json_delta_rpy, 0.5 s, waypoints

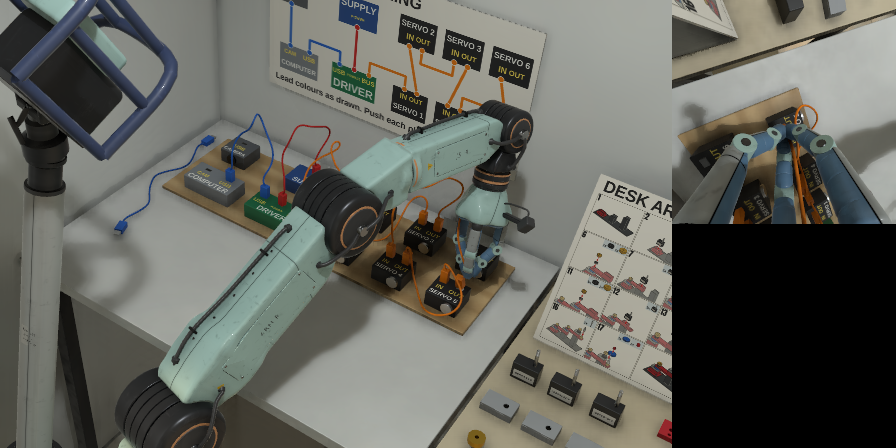R 527 -191 92, -32 -9 -94, -64 75 14, 0, tips 0 -4 148, 5 5 149, -6 4 149. Base. Camera -607 -607 1152, 66 40 -64, 56 -83 5

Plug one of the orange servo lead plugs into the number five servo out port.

{"arm": {"position": {"x": 3.6, "y": -1.2, "z": 7.5}, "rotation": {"roll": -0.5, "pitch": -1.2, "yaw": -4.3}, "grip": 0.12, "thumb": {"thumb_x": 0.0, "thumb_y": 16.8, "thumb_z": -9.5}, "index": {"index_x": -22.0, "index_y": -14.9, "index_z": -16.0}, "middle": {"middle_x": 21.0, "middle_y": -12.4, "middle_z": -14.6}}}
